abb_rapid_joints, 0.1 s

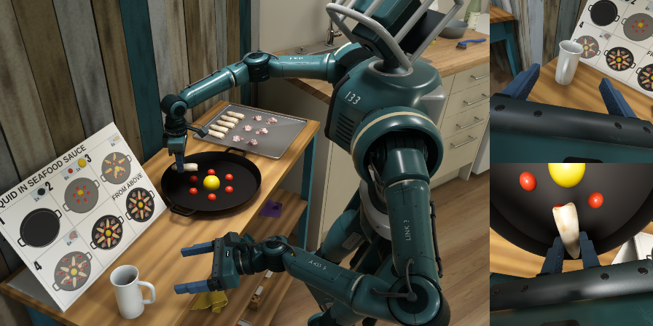R joints 85 20 -97 60 91 -80 37, 583 -146 74, -1 0 -100, -5 100 0, 25. L joints 0 71 -30 124 -24 -42 -88, 496 339 135, 97 2 -25, 2 -100 1, 94. Torso joints 443. Base. Camera 334 1002 871, 3 -83 -56, -100 -4 -1
T_ROB_R: MoveAbsJ [84.5,20.3,-97.4,59.6,90.6,-80.1,36.6], vmax, fine, tool0;
T_ROB_R: g_MoveTo 25.0;
T_ROB_L: MoveAbsJ [0.3,71.3,-29.7,123.8,-23.9,-42.1,-87.5], vmax, fine, tool0;
T_ROB_L: g_MoveTo 94.0;
Set_torso [443.4];
Set_base [0.0,0.0,0.0];

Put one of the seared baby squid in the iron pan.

T_ROB_R: MoveAbsJ [80.9,15.1,-97.4,52.9,89.0,-77.3,35.3], vmax, fine, tool0;
T_ROB_R: g_MoveTo 18.6;
T_ROB_L: MoveAbsJ [0.3,71.4,-29.7,123.9,-23.9,-42.2,-87.5], vmax, fine, tool0;
Set_base [-0.1,0.0,0.0];
